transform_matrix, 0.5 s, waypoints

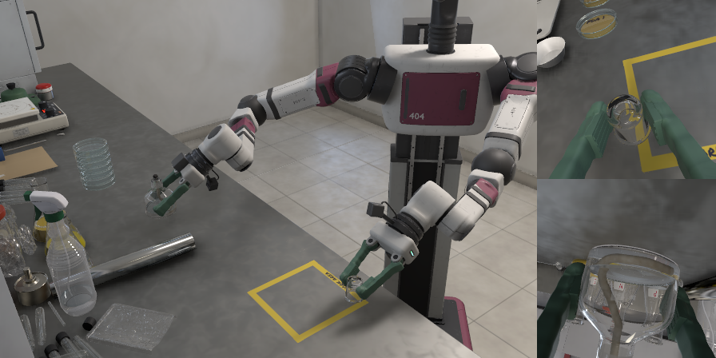R 400 -651 966, 42 -71 -57, 86 51 1, 71. L 644 -174 962, 61 -62 -49, -71 -70 0, 28. Camera 1416 -149 1597, -86 -19 -47, -19 98 -6
right matrix: -0.285 0.863 0.417 0.400 0.496 0.505 -0.706 -0.651 -0.820 0.005 -0.572 0.966; gripper: 0.071
left matrix: 0.345 -0.709 0.615 0.644 -0.346 -0.705 -0.619 -0.174 0.872 0.001 -0.489 0.962; gripper: 0.028

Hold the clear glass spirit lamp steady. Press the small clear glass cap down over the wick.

right matrix: -0.427 0.664 0.615 0.445 0.381 0.748 -0.544 -0.561 -0.821 0.002 -0.572 0.998; gripper: 0.060
left matrix: 0.276 -0.824 0.495 0.629 -0.401 -0.567 -0.720 -0.192 0.873 0.000 -0.487 1.061; gripper: 0.001
